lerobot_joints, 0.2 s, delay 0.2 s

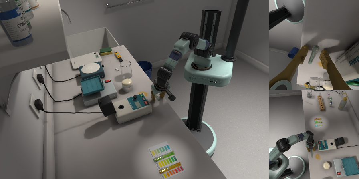R joints 18 47 73 -20 72 124, 350 -174 22, -27 -26 -93, 71 -70 -1, 33. Torso joints 716. Camera 1040 80 704, -67 -38 -64, -41 91 -11
{"j1.pos": 18.4, "j2.pos": 46.7, "j3.pos": 73.2, "j4.pos": -20.1, "j5.pos": 71.9, "j6.pos": 124.2, "grip.pos": 33, "t1.pos": 716.2}

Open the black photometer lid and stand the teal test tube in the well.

{"j1.pos": 11.5, "j2.pos": 58.0, "j3.pos": 58.0, "j4.pos": -28.3, "j5.pos": 85.8, "j6.pos": 131.5, "grip.pos": 33, "t1.pos": 716.2}
